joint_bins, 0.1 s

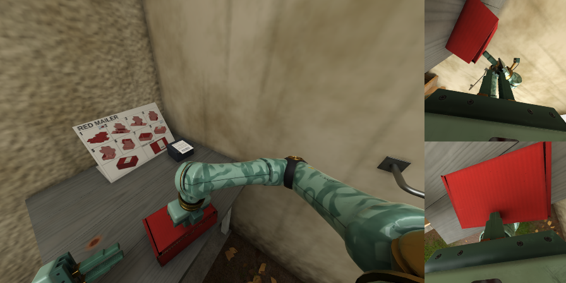R joints 69 31 -74 121 100 -112 108, 403 -64 100, 12 18 -98, 22 -96 -15, 0. L joints 1 32 -8 115 134 -70 56, 387 117 134, 20 -98 0, 42 8 90, 15. Torso joints 302. Base. Head -26 34. Camera 160 -38 557, 75 -36 -56, -43 -90 0

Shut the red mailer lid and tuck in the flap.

126 128 128 128 125 129 127 1 128 128 128 128 128 128 128 34 128 128 128 128 128 128
